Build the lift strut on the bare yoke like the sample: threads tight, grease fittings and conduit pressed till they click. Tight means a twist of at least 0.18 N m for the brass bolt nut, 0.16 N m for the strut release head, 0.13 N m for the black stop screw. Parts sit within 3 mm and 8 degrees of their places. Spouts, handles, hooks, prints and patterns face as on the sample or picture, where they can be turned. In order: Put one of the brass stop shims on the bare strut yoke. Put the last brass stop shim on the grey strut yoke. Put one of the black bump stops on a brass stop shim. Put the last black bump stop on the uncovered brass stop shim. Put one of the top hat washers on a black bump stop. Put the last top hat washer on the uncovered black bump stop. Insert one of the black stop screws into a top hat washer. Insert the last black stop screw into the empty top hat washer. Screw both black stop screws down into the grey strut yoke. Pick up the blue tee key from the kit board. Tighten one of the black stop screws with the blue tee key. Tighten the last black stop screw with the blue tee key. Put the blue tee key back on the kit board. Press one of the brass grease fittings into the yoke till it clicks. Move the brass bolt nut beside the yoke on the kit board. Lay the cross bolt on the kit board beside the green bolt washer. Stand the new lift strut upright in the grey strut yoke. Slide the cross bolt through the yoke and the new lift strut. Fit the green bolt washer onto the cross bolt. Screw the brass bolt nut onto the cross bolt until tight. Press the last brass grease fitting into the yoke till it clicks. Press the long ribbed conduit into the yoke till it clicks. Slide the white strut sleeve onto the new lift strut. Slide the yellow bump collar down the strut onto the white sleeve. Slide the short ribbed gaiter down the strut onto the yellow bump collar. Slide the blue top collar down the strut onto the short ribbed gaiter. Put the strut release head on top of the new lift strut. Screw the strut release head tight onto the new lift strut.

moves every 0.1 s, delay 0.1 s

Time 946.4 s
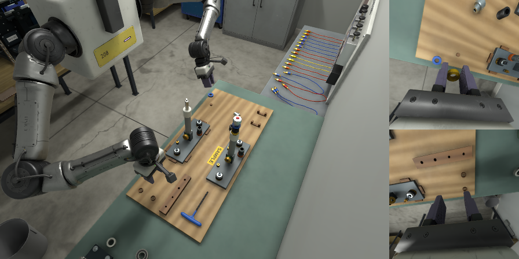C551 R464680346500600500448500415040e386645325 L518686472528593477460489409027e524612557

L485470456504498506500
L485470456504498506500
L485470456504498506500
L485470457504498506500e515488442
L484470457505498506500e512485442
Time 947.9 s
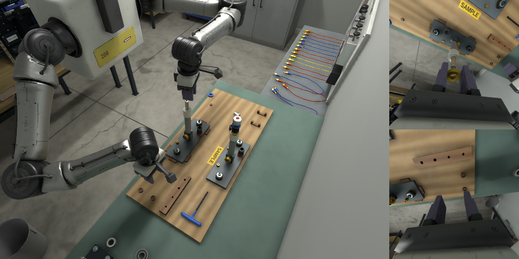C551 R464680346500600500448500415040e386645325 L495646408501600500472500404027e537600478

hold
hold
hold
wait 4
L500501500
L500504500
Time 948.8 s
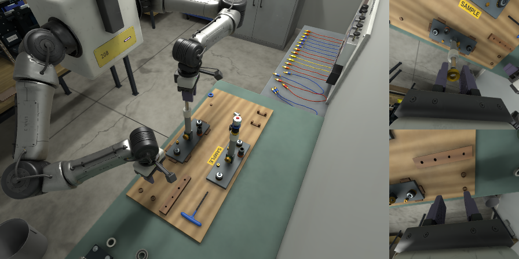C551 R464680346500600500448501415040e386645325 L495646408500600500472500404027e537600478

L500506500
L500506500
L500505500
L500505500
L500506500
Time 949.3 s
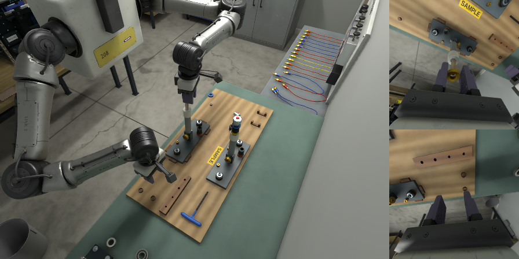C551 R464680346500600500448501415040e386645325 L495649408500600500472500404027e537602478

L500506500
L500505500
L500505500
L500505500
hold
